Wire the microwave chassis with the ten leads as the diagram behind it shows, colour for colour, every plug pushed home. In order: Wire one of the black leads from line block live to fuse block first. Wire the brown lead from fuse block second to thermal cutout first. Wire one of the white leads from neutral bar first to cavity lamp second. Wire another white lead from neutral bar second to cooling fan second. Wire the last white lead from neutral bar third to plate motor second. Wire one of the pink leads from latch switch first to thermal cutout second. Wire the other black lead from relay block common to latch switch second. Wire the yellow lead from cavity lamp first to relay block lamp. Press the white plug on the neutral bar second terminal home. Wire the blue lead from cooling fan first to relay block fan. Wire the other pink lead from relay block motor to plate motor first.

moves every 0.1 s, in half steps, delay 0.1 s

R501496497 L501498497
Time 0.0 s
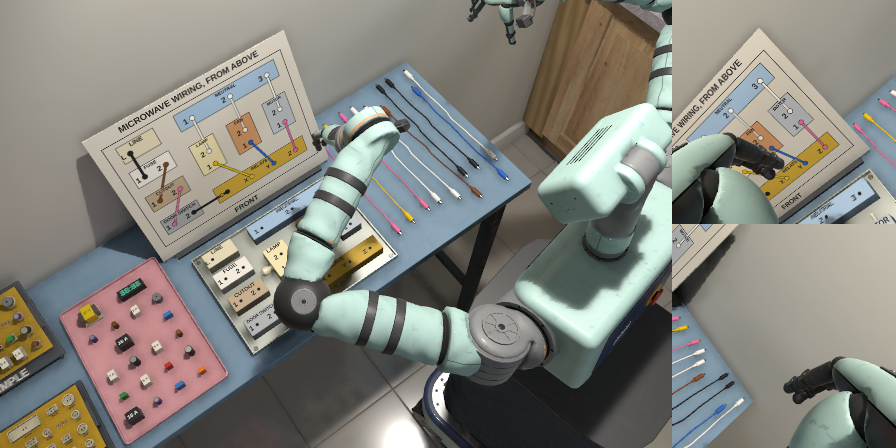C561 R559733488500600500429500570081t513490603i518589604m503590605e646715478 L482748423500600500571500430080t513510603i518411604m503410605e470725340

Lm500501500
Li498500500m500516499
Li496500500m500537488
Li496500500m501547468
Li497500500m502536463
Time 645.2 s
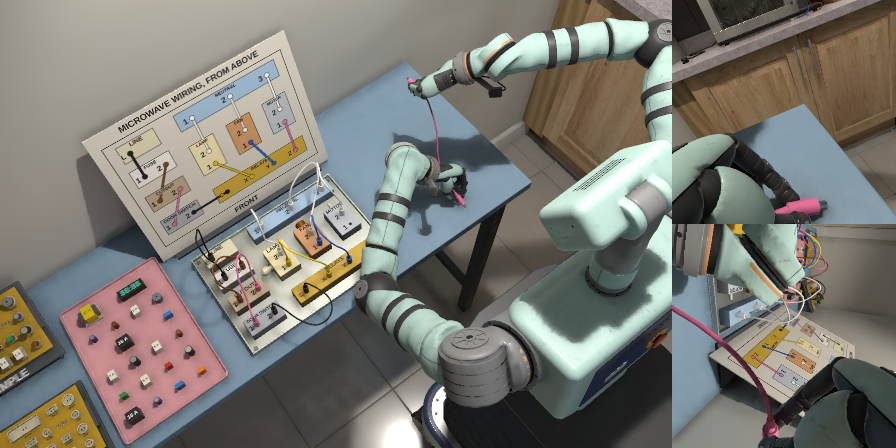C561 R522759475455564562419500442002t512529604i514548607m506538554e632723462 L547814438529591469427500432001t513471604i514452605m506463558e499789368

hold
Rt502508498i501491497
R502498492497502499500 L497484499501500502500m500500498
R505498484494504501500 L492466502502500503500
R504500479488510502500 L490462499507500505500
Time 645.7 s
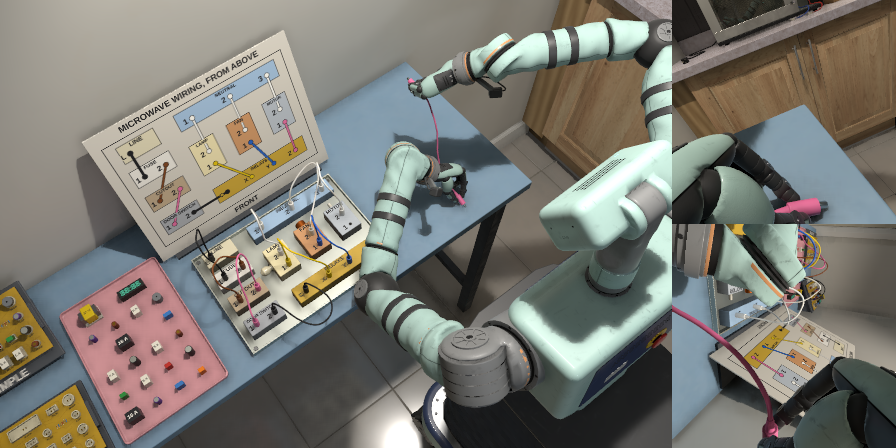C561 R522759475456565562418500442002t512528605i514548606m506538554e632723462 L547813438528591470427500432001t513471604i514452606m506463555e498789368

R501504481481514504500 L490468494511500507500m500499498
R496506481477516504500 L487472493512502509500
R495506482472520504500 L487474493513502511500
R493506483471520505500 L489476493514500513500
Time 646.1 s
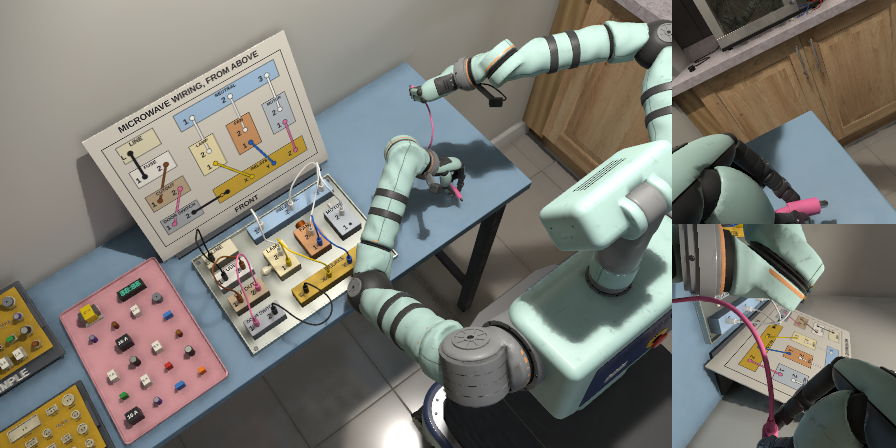C561 R522761471460572557413490451002t512528605i514548606m506538554e632724462 L544807439523594476426501432001t513471604i514452606m506462553e495786368

R492506482471520505500 L488478491516500512500
R492506482471522505500 L488478491515500510500
R493506483472522504500 L487478489513500511500
R494506485472520504500 L487478489514502513500
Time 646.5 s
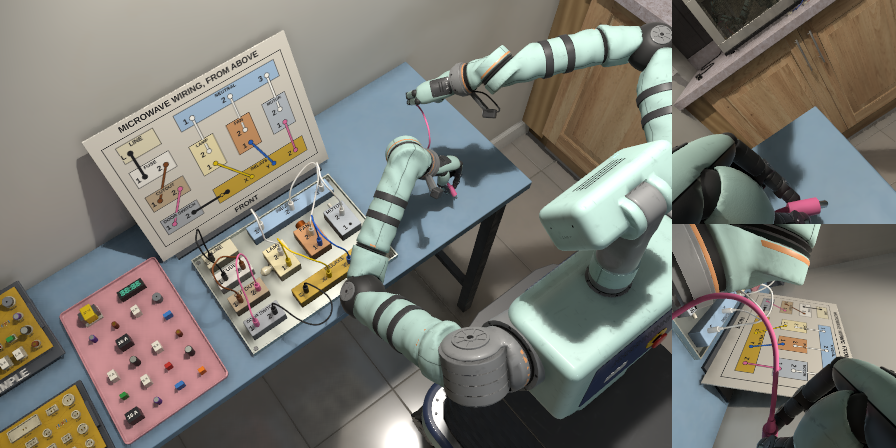C561 R521763467465582545407477470002t512528605i514548606m506538554e630726463 L541802438514598487426502432002t513471604i514452606m506462553e491785366

R493506483471520505500 L488478491516502512500e492502491
R493508483471522505500 L488478491516500512500t503490497e495504491
R496508484471522505500 L490478490514500513500
R496506484471522505500 L490478490514502513500
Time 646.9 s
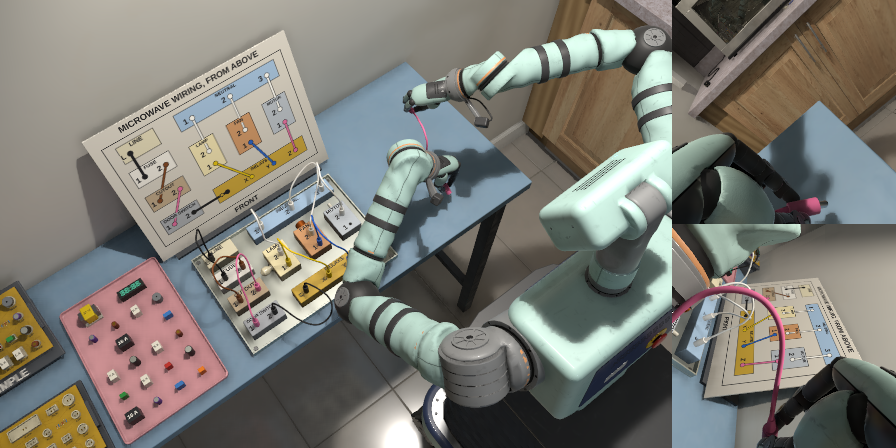C561 R519765464469590531405470491002t512528605i514548606m506538554e628728463 L538798436505600499426503433002t513471604i514452606m506462553e489785363

R493506483472520507500t503509497i501492497 L488478491516502512500
R493508483472520507500 L488478491515500510500
R496508484471522505500 L488480491513500511500
R496508484471522505500t501508498 L488480491514500513500
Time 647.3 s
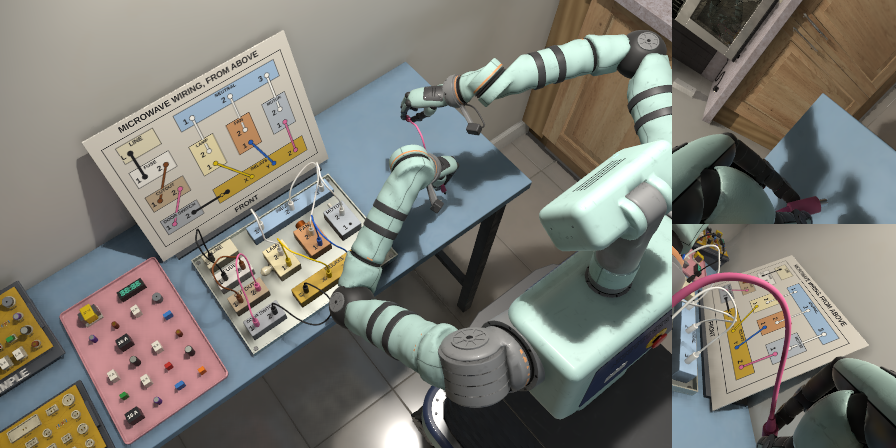C561 R518768460468594515407466514002t514529604i513548606m506538554e626732464 L535794435496599511425504434002t514471604i514452606m506462553e486785361

R494510485472520504500e491508500 L488478491516502512500
R494508485472520504500 L488478491516502512500
R496508484471522505500 L488480491514500513500
R496508484471522505500 L490480490514500513500
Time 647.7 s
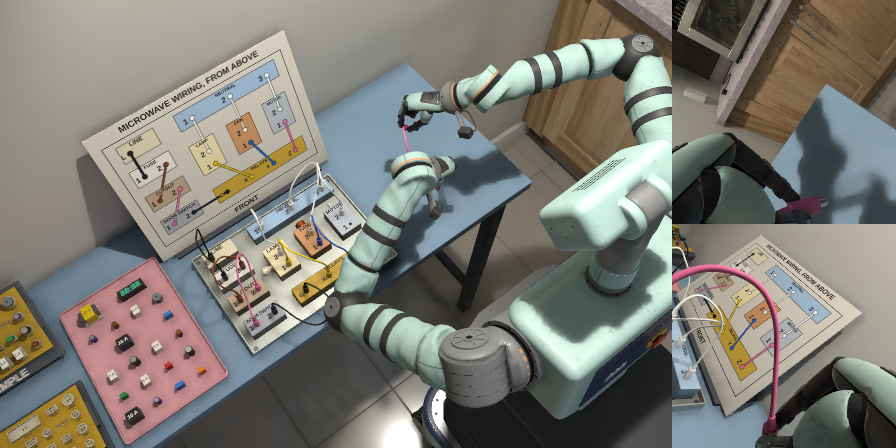C561 R516770457466594499412469537002t514529605i513548606m506538554e624734464 L531789434487597523424505435002t514471604i514452606m506462553e484784358

R496508484471522505500t500509497 L490480490516500512500
R496508484471520505500t500508498 L488480491516500512500
R496510484471520505500t500509497i501491497 L488480491514500513500e499508489
R496510484471522505500t500508498i501492498 L488480491514500513500e500508491
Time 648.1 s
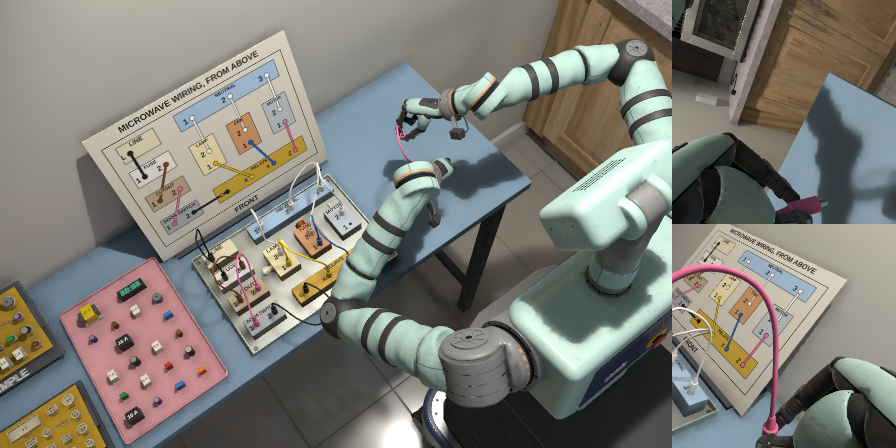C561 R515773453461591484421477557002t514529605i513548606m506538554e623737464 L528785433478592534424506436002t514471604i514452606m506462553e482784356

R496508484471522505500 L489480493516502512500
R496510484471522505500i501491497 L489480493516502512500t500490497
R496510484472520504500 L488480491516500512500
R497510483472520504500 L488480491514500513500
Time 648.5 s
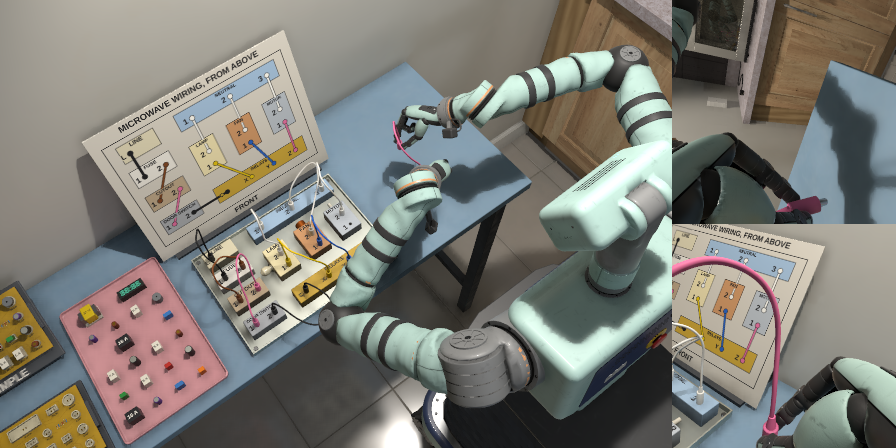C561 R513775450454584470433489574002t513529605i513549606m506538554e622742464 L525781431471585544423506437002t514471604i514452606m506462553e481785353

R497510483471522505500 L488480491514500513500
R499504489481514504500 L493486492509500508500
R500500496494504501500 L498492497504500502500
R501498497 L502496499
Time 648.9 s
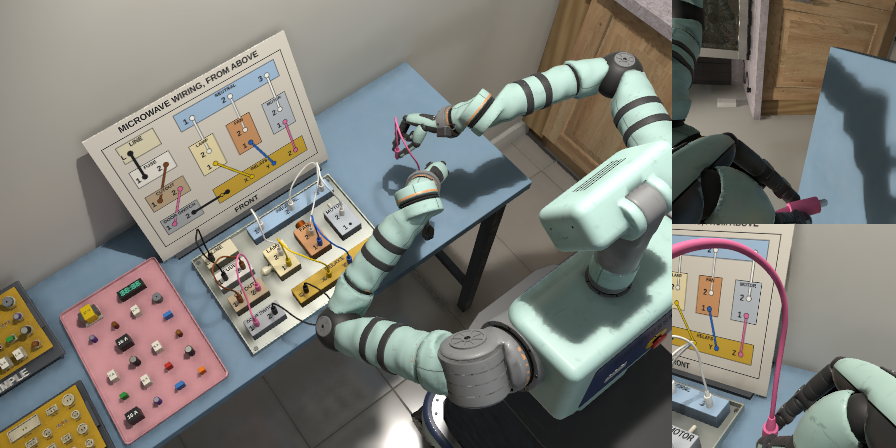C561 R512777447447576462444502583002t513529605i513548606m506538554e621745464 L522778430464577552422506438002t514471604i514452606m506462553e480786350

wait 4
R502496499
hold
hold
hold
B498506500
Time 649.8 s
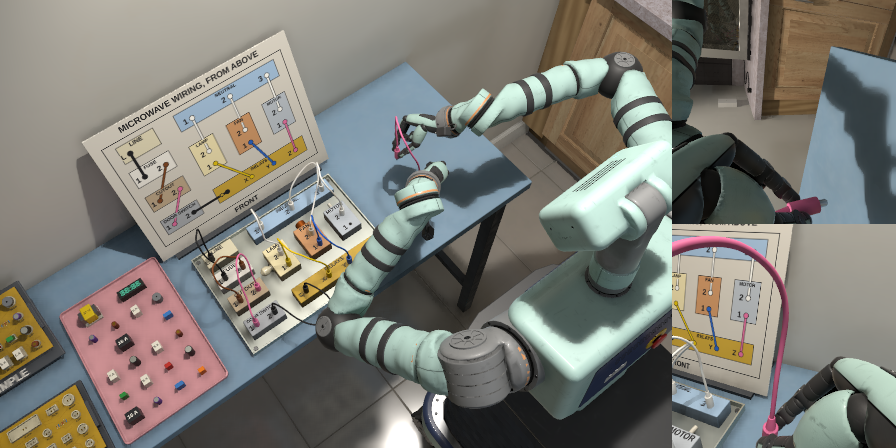C561 R512777447447575462444503583002t513529605i513548606m506538554e621745464 L523778430464577553422506438002t514471604i514452606m506462553e480786351

B492517500
B486530499
B482541499
B479548500
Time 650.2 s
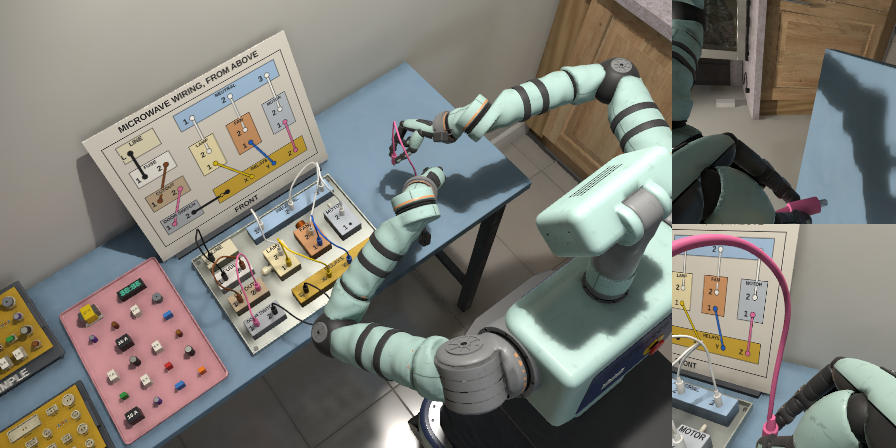C561 R509778442446575461444503583002t513529605i513548606m506538554e617745457 L520778425464577552422505438002t514471604i514452606m506462553e476786343

B477551500
B478550499
B481544499
B485533500
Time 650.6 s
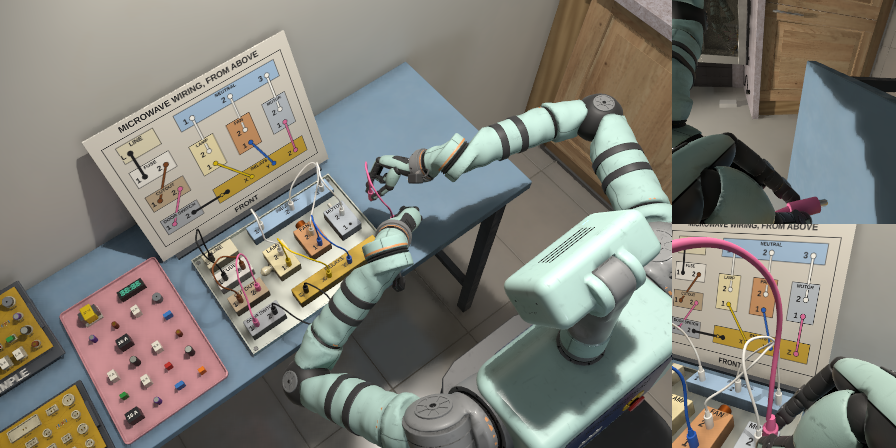C561 R496777419447576462444502583002t513529605i513548606m506538554e605745436 L506777402464577553422506438002t514471604i514452606m506462553e464786323

B491520500
hold
hold
hold
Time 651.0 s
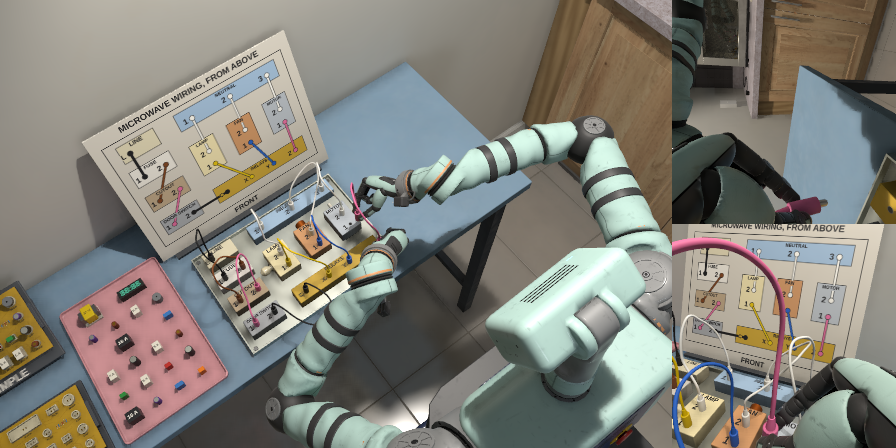C561 R491777410447576462445503583002t513529605i513548606m506538554e600746427 L501778393464577553422506438002t514471604i514452606m506462553e459786315

hold
hold
hold
hold
